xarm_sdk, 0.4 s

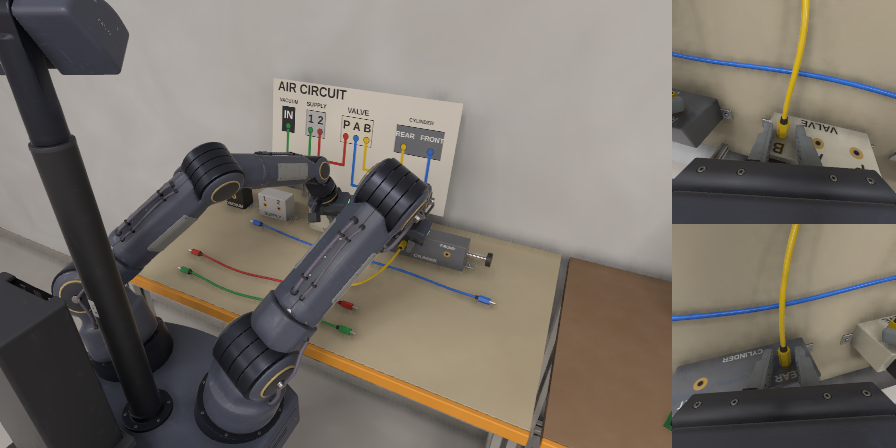R 612 -257 51, 40 19 -90, 0 98 21, 28. L 618 -81 53, 40 -19 -90, 0 98 -20, 28. Base. Camera -334 -563 728, 75 40 -53, 47 -89 -1
right.set_servo_cartesian([612.1, -257.1, 51.0, 167.0, 23.2, 174.6])
right.set_gripper_position(220)
left.set_servo_cartesian([617.8, -80.9, 52.7, -167.2, 22.9, -174.8])
left.set_gripper_position(220)
base.move(0.0, 0.0, 0.0)

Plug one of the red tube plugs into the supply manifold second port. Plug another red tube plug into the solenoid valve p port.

right.set_servo_cartesian([606.0, -259.3, 64.9, 167.4, 23.4, 173.8])
left.set_servo_cartesian([611.6, -77.0, 65.8, -167.3, 22.9, -173.8])
base.move(0.1, 0.0, 0.0)
